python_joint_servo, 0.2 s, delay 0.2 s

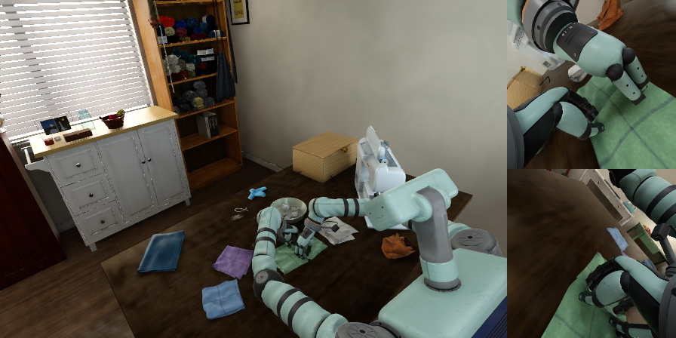R joints 90 42 -59 84 119 -77 -15, 587 -12 13, -1 -2 -100, -2 100 -2, 11, tips 13 28 105, 17 52 105, 3 50 105. L joints 94 28 -51 54 119 -85 -26, 665 -9 13, 0 1 -100, -2 100 1, 7, tips 13 -27 105, 18 -48 106, 3 -47 105. Torso joints 77. Base. Camera -24 540 845, 76 -44 -47, -54 -84 -8
right.servo_j([1.562, 0.741, -1.022, 1.469, 2.073, -1.344, -0.266])
right.gripper.move(0.011)
right.move_thumb(0.013, 0.028, 0.105)
right.move_index(0.017, 0.052, 0.105)
right.move_middle(0.003, 0.050, 0.105)
left.servo_j([1.638, 0.483, -0.888, 0.942, 2.078, -1.491, -0.459])
left.gripper.move(0.007)
left.move_thumb(0.013, -0.027, 0.105)
left.move_index(0.018, -0.048, 0.106)
left.move_middle(0.003, -0.047, 0.105)
torso.move(0.077)
base.move(0.000, 0.000, 0.000)

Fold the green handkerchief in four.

right.servo_j([1.561, 0.739, -1.023, 1.465, 2.072, -1.345, -0.270])
right.gripper.move(0.000)
right.move_thumb(0.013, 0.036, 0.104)
right.move_index(0.017, 0.045, 0.105)
right.move_middle(0.003, 0.042, 0.105)
left.servo_j([1.641, 0.478, -0.889, 0.929, 2.076, -1.494, -0.464])
left.gripper.move(0.000)
left.move_thumb(0.013, -0.035, 0.105)
left.move_index(0.018, -0.038, 0.104)
left.move_middle(0.003, -0.038, 0.106)
